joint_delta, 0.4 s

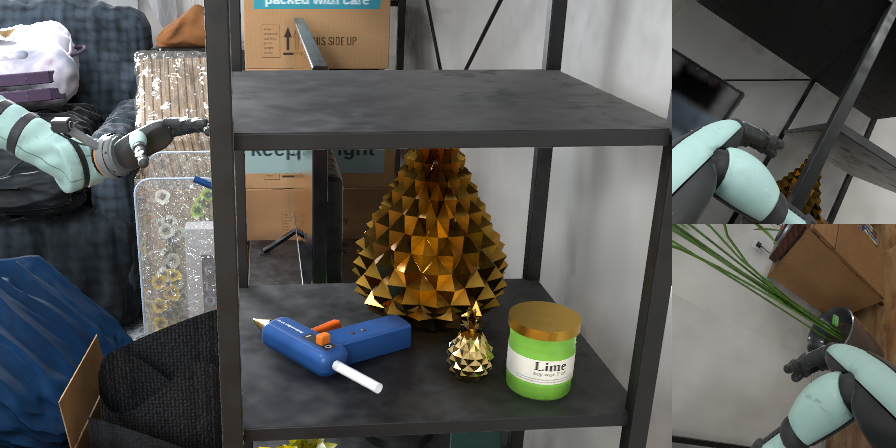R joints 18 40 -25 130 24 -43 151, 497 -98 915, 39 92 7, 84 -33 -43, 81, tips 13 -10 103, 18 89 104, 3 90 105. L joints -48 21 22 112 17 49 72, 221 492 858, 96 -28 4, -24 -89 -39, 81, tips 13 10 103, 18 -89 104, 3 -89 105. Torso joints 180. Camera 1081 -195 1125, -60 72 -33, 77 64 1

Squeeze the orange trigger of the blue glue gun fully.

L478411484595448373361500
